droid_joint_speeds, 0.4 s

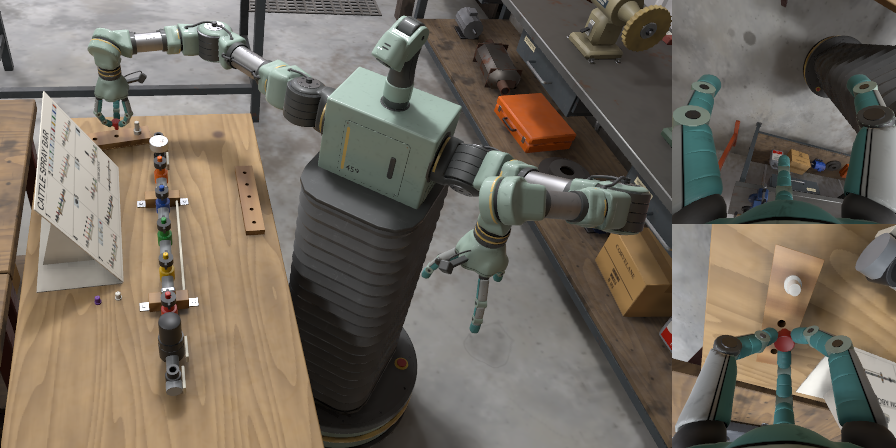R joints 98 114 -97 73 -128 108 70, 114 -769 961, 0 0 -100, 82 57 0, 19, tips 0 -17 147, 15 9 146, -16 10 146. L joints 142 59 -114 110 -103 126 -85, 380 325 1215, 0 0 -100, 0 -100 0, 142, tips 0 82 147, 71 -41 147, -71 -41 147. Torso joints 399. Base. Camera 1261 363 2154, -67 -24 -70, -46 88 13

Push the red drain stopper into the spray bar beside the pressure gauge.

[-0.21, 0.33, 0.39, 0.87, -0.06, 0.34, 0.36, 0.97, 0.000, 0.000, 0.000, 0.000, 0.000, 0.000, 0.000, 0.000, 0.000, 0.00, 0.00, 0.00, 0.00, 0.00, 0.00, 0.00, 0.00, 0.000, 0.000, 0.000, 0.000, 0.000, 0.000, 0.000, 0.000, 0.000, 0.000, 0.000, 0.000, 0.000]
